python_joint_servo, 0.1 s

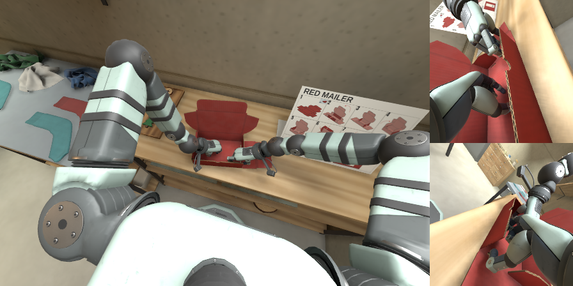R joints 94 23 44 101 4 -15 -111, 381 0 809, -4 14 -99, -18 97 14, 29, tips 13 11 91, 13 68 91, 5 37 62, -8 34 56. L joints 109 15 9 122 -21 33 -75, 397 115 795, 8 7 -99, -63 78 0, 13, tips 13 -21 104, 13 -57 105, 6 -36 62, -8 -34 55. Torso joints 749. Base. Head 17 62. Camera 112 19 1464, 45 14 -88, 30 -95 0
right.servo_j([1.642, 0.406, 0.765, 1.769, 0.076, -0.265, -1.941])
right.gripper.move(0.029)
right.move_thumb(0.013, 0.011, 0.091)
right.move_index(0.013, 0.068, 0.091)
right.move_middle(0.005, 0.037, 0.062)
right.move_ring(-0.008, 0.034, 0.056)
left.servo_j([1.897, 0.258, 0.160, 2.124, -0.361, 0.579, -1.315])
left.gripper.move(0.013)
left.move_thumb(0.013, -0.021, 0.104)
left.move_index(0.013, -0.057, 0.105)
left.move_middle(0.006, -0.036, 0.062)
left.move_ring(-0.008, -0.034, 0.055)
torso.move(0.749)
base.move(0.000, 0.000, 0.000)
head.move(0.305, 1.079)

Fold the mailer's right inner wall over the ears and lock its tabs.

right.servo_j([1.648, 0.414, 0.756, 1.704, 0.072, -0.339, -1.950])
left.servo_j([1.865, 0.260, 0.157, 2.100, -0.373, 0.577, -1.331])
left.gripper.move(0.000)
left.move_thumb(0.016, -0.028, 0.103)
left.move_index(0.013, -0.055, 0.105)
torso.move(0.748)
